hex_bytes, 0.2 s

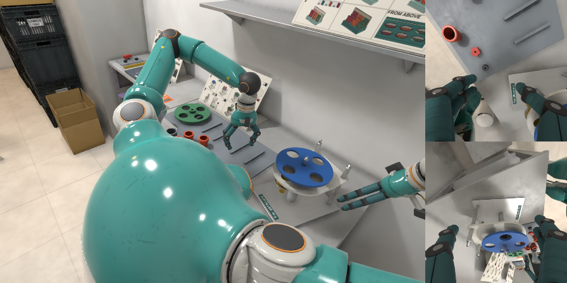R 438 497 414, -17 90 40, -93 -1 -37, 126, tips 0 -75 146, 12 74 147, -12 74 147. L 124 540 680, 0 100 0, 99 0 16, 67, tips 0 43 146, 12 -41 147, -12 -41 147. Base. Camera 748, 3 62 79, 100 -4 0

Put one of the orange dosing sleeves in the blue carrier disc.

80080080080080080000080080080080080080080080080094560787F8047FD89D78C800800800800800800800800800800800800
